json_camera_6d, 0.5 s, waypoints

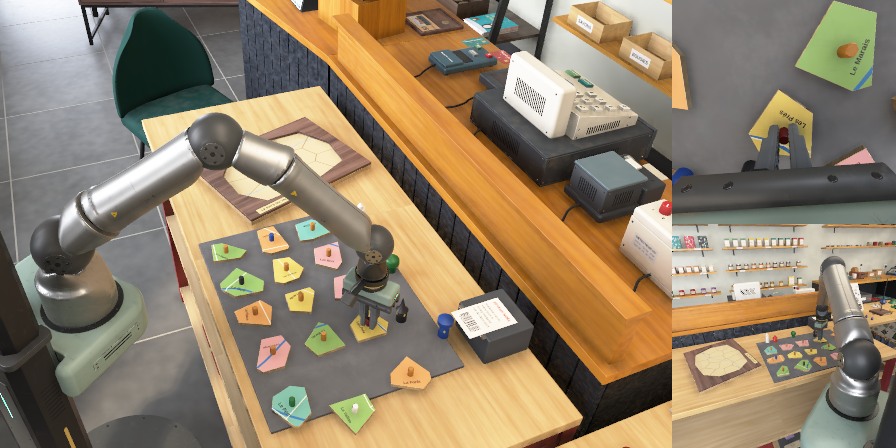R 71 209 1458, -1 76 65, -88 -32 36, 10. Base. Camera 1134, 1 -76 -65
{"arm": {"position": [0.071, 0.209, 1.458], "rotation": [-0.483, 0.564, -0.670, -0.876, -0.324, 0.358], "gripper": 0.010}, "base": [0.000, 0.000, 0.000]}

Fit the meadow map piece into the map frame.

{"arm": {"position": [0.033, 0.131, 1.481], "rotation": [-0.234, 0.632, -0.739, -0.972, -0.164, 0.168], "gripper": 0.000}, "base": [0.000, 0.000, 0.000]}
